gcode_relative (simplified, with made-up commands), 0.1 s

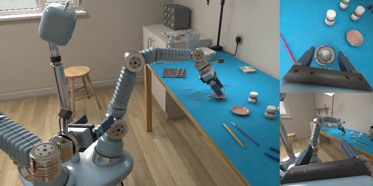R 363 -53 208, -43 90 -7, 87 44 21, 94. L 344 688 52, 52 33 -79, 53 -85 0, 76. Camera 960 -365 634, -69 57 -45, 65 76 -3

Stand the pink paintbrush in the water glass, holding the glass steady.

T1 G91 G1 X2.5 Y19.6 Z-1.2 A-1.2 B1.5 C-1.3 S94.0
T2 G91 G1 X-8.2 Y-1.1 Z17.1 A-0.1 B0.1 C1.0 S76.3
